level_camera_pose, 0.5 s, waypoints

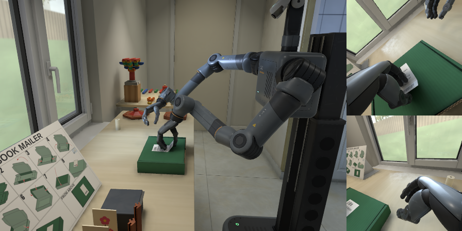R -120 430 1292, 6 74 -67, -100 1 -8, 26, tips 16 25 124, 25 68 124, 6 68 124, -14 68 121. L -11 467 1056, 20 98 -1, 98 -20 -7, 30, tips 17 -24 123, 26 -71 125, 6 -69 125, -15 -69 121. Base. Camera 1242, 0 29 96, 100 -1 0
R470608573506574433400501492026t500500500i500500500m500500500r500500500 L497617514520598499598480493030t500500500i500500500m500500500r500500500 B500500500

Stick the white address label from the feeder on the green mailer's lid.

L497617514520598498598480494032t500501500i500497500m500499500r500498500
